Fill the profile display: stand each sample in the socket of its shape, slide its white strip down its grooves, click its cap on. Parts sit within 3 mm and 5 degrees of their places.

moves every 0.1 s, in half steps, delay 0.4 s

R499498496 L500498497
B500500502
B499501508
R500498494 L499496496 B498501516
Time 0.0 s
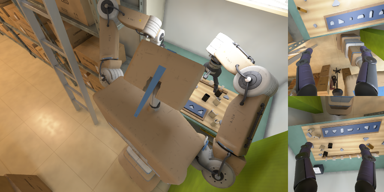C558 R587657366500600500428500570126t500426646i500574647e584583309 L516664404500600500572500430126t500575646i500426647e463580409

B497501524
B497502531
B496503538
B495503546
B494503553
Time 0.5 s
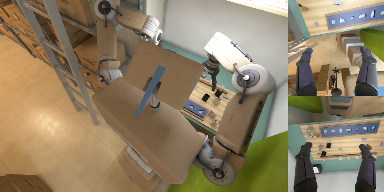C558 R583657369500600499425500566126t500426646i500574647e583583312 L511664404500600500575500434126t500575646i500426647e457580406

B494504559
B493505565
B492505570
B492504574
B492504577
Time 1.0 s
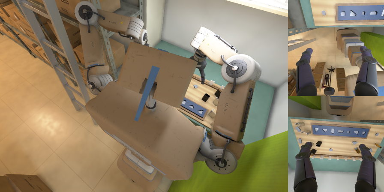C558 R566657381500600499414500552126t500426646i500574647e577583324 L490664402500600500585500448126t500575646i500426647e436580395

B491505579
B490506582
B491505583
B491505583
B491505584
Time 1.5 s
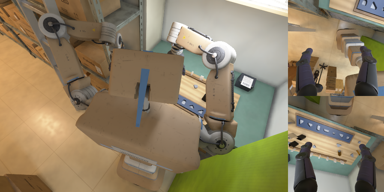C558 R541657391500600500404500529126t500426646i500574647e567583338 L461664393500600500596500471126t500575646i500426647e414580376

B491505582
B491505581
B491505577
B492505573
B492505570
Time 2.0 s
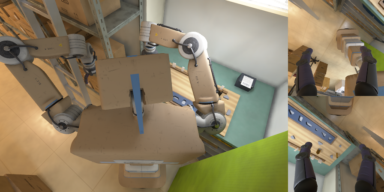C558 R506657395501600500400501498126t500426646i500574647e547583352 L430664372500600500600500502126t500575646i500426647e390580341

B493504564
B494504560
B494503554
B495503546
B496503540
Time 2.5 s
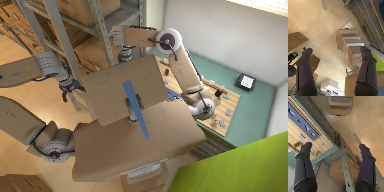C558 R475657389501600500404501470126t500426646i500574647e526583359 L408664345500600500596500529126t500575646i500426647e379580304

B496502533
B497501524
B498501517
B499501509
hold
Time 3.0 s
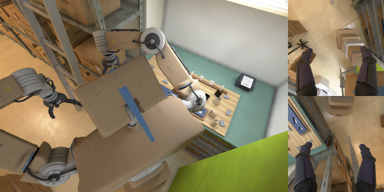C558 R456657381501600500411501453126t500426646i500574647e511583361 L399664326500600500589500546126t500575646i500426647e377580278

hold
hold
hold
hold
R506496489496496501500
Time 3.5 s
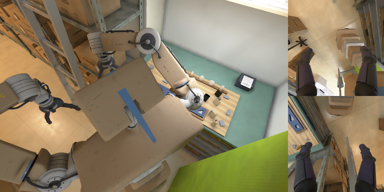C558 R452657378501600500414500450126t500426646i500574647e507583361 L397664321500600500586500550126t500575646i500426647e378580271

R509492469481484504500
R515480442466470510500
R519462419451454518500e541504544
R531432399440438529500e555508555
R547400395434428540500e572512562
R570366399430418557500e590516566
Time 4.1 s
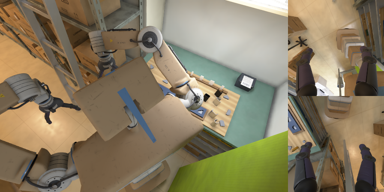C558 R453656374499600491418494443126t500426646i500574647e508583362 L397664321500600500587500550126t500575646i500426647e378580271

R595348417436414572500e600524563
R621340439445416585500e610528556
R638348460456424588500e609532543
R651366474465430588500e607534532
R648398482475440581500e596534520
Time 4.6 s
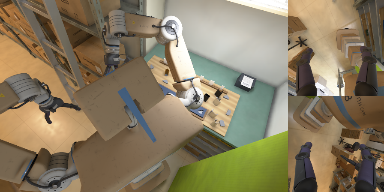C558 R467626345489572431489430429126t500426646i500574647e533586381 L397664321500600500587500550126t500575646i500426647e378580271

R633426487484452570500e582532511
R605452489490466553500e562524505
R568474491493476534500e540516501
R533488491498486516500
hold
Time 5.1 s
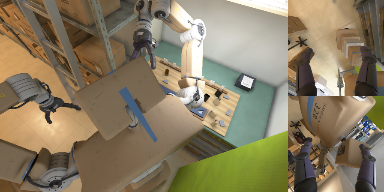C558 R504594339493543410575443467126t500425646i500574647e561595388 L397664321500600500587500550126t500575646i500426647e378580271

hold
R500498494
hold
R503498494500500503500
R506494489503496509500
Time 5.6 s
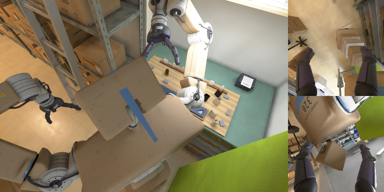C558 R513591338496540408586455477126t500425646i500574647e566597388 L397664321500600500587500550126t500575646i500426647e378580271

R511488479508488517500
R517480468510482529500e494498500
R523474457516474543500e491502503
R534470449519466556500e493500501
R547466442522460564500e494496500
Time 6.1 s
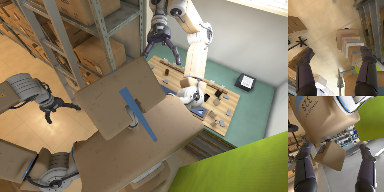C558 R515590337497542409590461479126t500425646i500574647e566596388 L397664321500600500587500550126t500575646i500426647e378580271

R561466437522454573500e490498501
R576470434522448581500e490502504
R591476433523442588500e490504504
R605486440523438591500e491504505
R615500447521436593500e487506507
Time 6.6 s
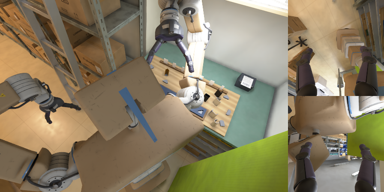C558 R523583325499556417600508504126t500425646i500574647e564596388 L397664321500600500587500550126t500575646i500426647e378580271

R620514458520436591500e486510508
R617530472519438587500
R611544484517440583500
R599552492516442575500
R586558501518448568500e480510508
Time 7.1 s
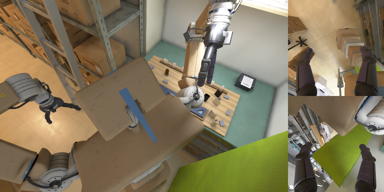C558 R550581310487569429546568558126t500425646i500574647e562595388 L397664321500600500587500550126t500575646i500426647e378580271

R568558508517454559500e484510507
R552552509515462549500
R538542508513470537500
R521528505508480523500
R510514502505490511500
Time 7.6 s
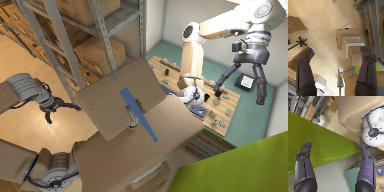C558 R576594308471565430461559571126t500425646i500574647e560597390 L397664321500600500587500550126t500575646i500426647e378580271

R503504497503496503500
hold
hold
hold
hold
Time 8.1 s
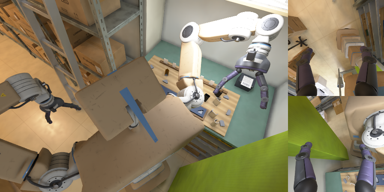C558 R583603310468563429435540564126t500425646i500574647e558598390 L397664321500600500587500550126t500575646i500426647e378580271

hold
R500496494
hold
R499496496
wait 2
R502498496
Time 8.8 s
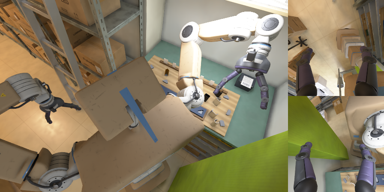C558 R583603310469563429435540564126t500425646i500574647e558598390 L397664321500600500587500550126t500575646i500426647e378580271

R517500492500492506500
R550510486498478516500
R594528483496458525500e517494495
R639556493500438535500e523490492
R672600519511418541500e526484487
R676648562527406540500e525482485
R656690617545400540500e523480484
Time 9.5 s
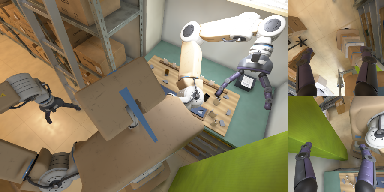C558 R590604308472560425425535556126t500425646i500574647e560596389 L397664321500600500587500550126t500575646i500426647e378580271

R611714673562402540500e522480482
R548712718577410538500e520480481
R488678736584424537500e516480482
R445628722580442535500e516484485
R432576676566460529500e513488488
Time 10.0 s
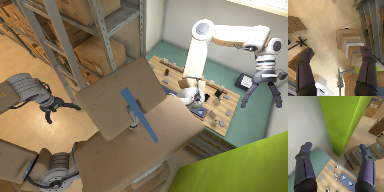C558 R631636321504568427400500494126t500425646i500574647e568593386 L398664321500600500587500550126t500575646i500426647e378580271

R443538620547476521500e509490489
R467512558527488511500
hold
R497496500
hold
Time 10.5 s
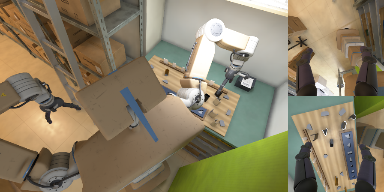C558 R629679379505599488425495434126t500425646i500574647e573590382 L398664321500600500587500550126t500575646i500426647e378580271

hold
hold
R500498497
R499506496e500514506 L499508496e487524510
R499522496e497534508 L500524497e477558516
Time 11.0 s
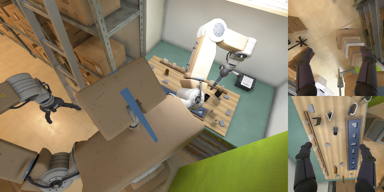C558 R624681387500600499429500430126t500425646i500574647e574589381 L398664321500600500587500550126t500575646i500426647e378580271

R497538497e498552510 L500540497e474580519
R499546499e498558510 L499548499e475584520
R500548497e501556510 L499550496e483574516
R502542496e501552507 L499544496e493556510
R500536497e500548506 L500538497e500544506
R500532497e497546506 L502532496e503538503
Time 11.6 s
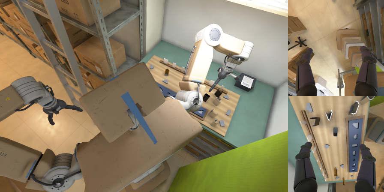C558 R624688387500600499429500430126t500425646i500574647e573596383 L398670321500600500587500550126t500575646i500426647e373591273

R499520496e497538503 L499522496e503530500
Re497520503
hold
hold
hold
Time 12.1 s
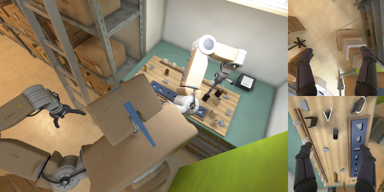C558 R624699387500600499429500430126t500425646i500574647e573612385 L398682321500600500587500550126t500575646i500426647e371608275

hold
R510506493501496501500t500509500i500491500 L500498497
R523518487501490501500t500512500i500488500
R542532477501480499500t500511500i500489500
R553542472501470499500t500508499i500490499
R560546471501462499500t500506500i500489500
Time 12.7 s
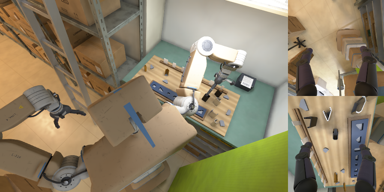C558 R625700387500600500429500429126t500426646i500574647e574613385 L397682321500600500587500550126t500575646i500426647e371608275

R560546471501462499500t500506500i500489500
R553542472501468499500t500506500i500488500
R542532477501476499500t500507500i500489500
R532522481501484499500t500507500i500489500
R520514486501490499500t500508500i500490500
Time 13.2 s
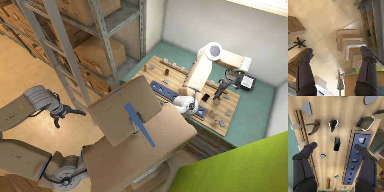C558 R638711381499600500449500414096t500442646i500555647e590622382 L398682321500600500587500550126t500575646i500426647e371608275

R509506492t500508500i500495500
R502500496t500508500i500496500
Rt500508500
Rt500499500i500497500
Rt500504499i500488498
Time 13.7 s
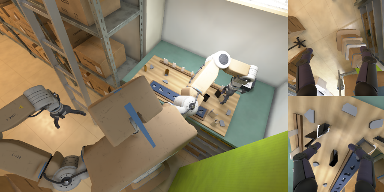C558 R647718377499600501465500406069t500453646i500539647e598628378 L398682321500600500587500550126t500575646i500426647e371608275

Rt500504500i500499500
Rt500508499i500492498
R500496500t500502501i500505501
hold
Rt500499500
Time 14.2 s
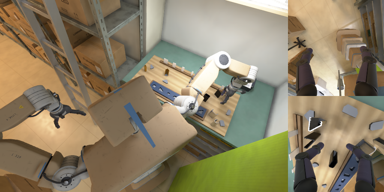C558 R647718377500600501465500406055t500460646i500532646e597628378 L398682321500600500587500550126t500575646i500426647e371608275

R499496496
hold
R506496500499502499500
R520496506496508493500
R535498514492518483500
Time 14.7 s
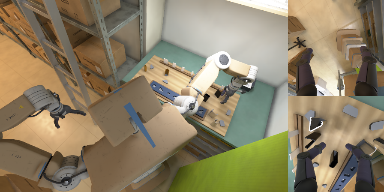C558 R647718377500600501465500406054t500464646i500535647e597628378 L398682321500600500587500550126t500575646i500426647e371608275

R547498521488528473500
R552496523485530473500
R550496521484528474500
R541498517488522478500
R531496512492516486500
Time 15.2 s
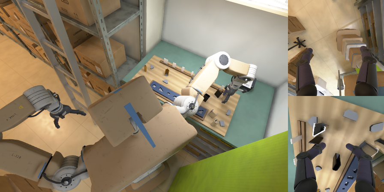C558 R653718379508600496456500410055t500464646i500535647e596629379 L398682321500600500587500550126t500575646i500426647e371608275

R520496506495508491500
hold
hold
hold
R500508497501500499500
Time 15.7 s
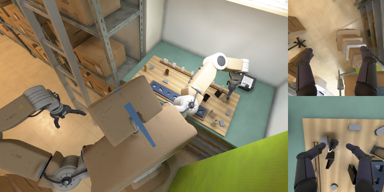C558 R664718384523596482439499421055t500464646i500535647e596633380 L398682321500600500587500550126t500575646i500426647e371608275

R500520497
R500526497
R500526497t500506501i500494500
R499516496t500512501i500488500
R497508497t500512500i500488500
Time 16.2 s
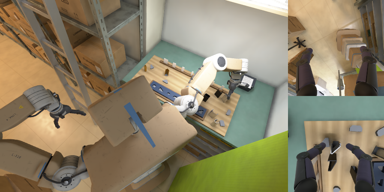C558 R665720384525595481438500422055t500464646i500535647e597635380 L397682321500600500587500550126t500575646i500426647e371608275

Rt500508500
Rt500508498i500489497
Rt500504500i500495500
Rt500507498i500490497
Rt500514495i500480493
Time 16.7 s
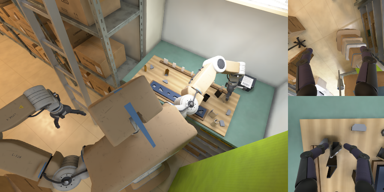C558 R665726384525595480438500421033t500475646i500525647e597637380 L398682321500600500587500550126t500575646i500426647e371608275

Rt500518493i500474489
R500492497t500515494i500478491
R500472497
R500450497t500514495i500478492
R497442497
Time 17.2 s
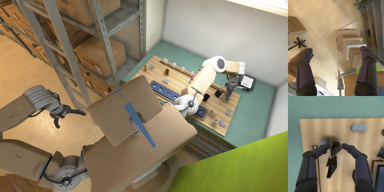C558 R665726384525595481438500421026t500479646i500522646e597637380 L398682321500600500587500550126t500575646i500426647e371608275

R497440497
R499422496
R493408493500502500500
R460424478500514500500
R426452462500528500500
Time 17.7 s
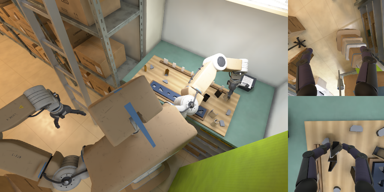C558 R665717384525595481438500421026t500479646i500522646e596633380 L398682321500600500587500550126t500575646i500426647e371608275

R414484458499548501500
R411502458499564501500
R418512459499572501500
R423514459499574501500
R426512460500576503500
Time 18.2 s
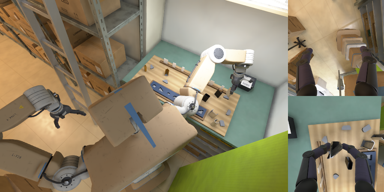C558 R655699379523595478427502432026t500479646i500522646e583619384 L397682321500600500587500550126t500575646i500426647e371608275

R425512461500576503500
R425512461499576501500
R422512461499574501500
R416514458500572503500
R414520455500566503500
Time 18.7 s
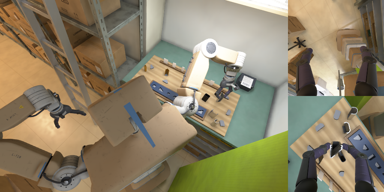C558 R633702369504595470400501492026t500479646i500522646e577613384 L398682321500600500587500550126t500575646i500426647e371608275

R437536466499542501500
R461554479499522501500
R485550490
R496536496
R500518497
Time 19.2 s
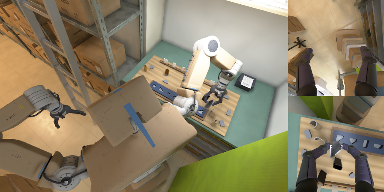C558 R611708359484595474415501553026t500479646i500522646e575608382 L397682321500600500587500550126t500575646i500426647e371608275

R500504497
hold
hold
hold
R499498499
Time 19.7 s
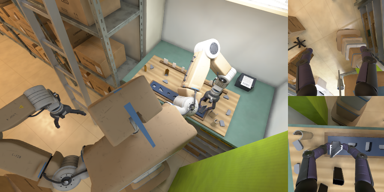C558 R608718357482595474418500558026t500479646i500522646e579613383 L398682321500600500587500550126t500575646i500426647e371608275

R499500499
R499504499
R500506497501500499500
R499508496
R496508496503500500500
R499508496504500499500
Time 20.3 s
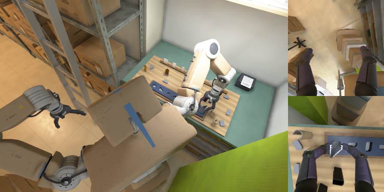C558 R608718357482595474418500558026t500479646i500522646e579614383 L398682321500600500587500550126t500575646i500426647e371608275

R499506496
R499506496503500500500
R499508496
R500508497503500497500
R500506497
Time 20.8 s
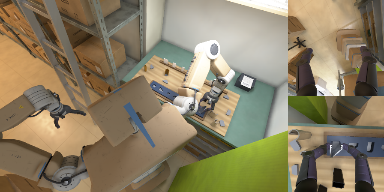C558 R608722357483596476418500558026t500479646i500522646e580615384 L398682321500600500587500550126t500575646i500426647e371608275

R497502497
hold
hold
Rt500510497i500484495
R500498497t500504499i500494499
